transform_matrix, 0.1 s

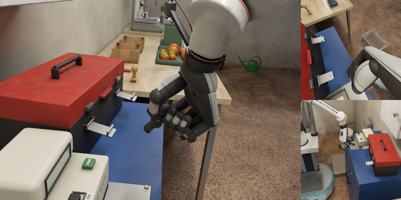R 332 532 116, -3 64 -77, 57 -62 -54, 0, tips 30 62 114, 25 65 176, 9 62 106, -14 57 93, -31 55 85. Camera -168 523 396, 92 3 -39, 6 -100 7
matrix: 0.819 0.573 -0.030 0.332 0.455 -0.617 0.642 0.532 0.350 -0.540 -0.766 0.116; gripper: 0.000; thumb: 0.030 0.062 0.114; index: 0.025 0.065 0.176; middle: 0.009 0.062 0.106; ring: -0.014 0.057 0.093; little: -0.031 0.055 0.085

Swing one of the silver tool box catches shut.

matrix: 0.882 0.471 0.019 0.341 0.319 -0.626 0.712 0.547 0.347 -0.622 -0.702 0.091; thumb: 0.029 0.063 0.114; index: 0.025 0.068 0.177; little: -0.032 0.055 0.085
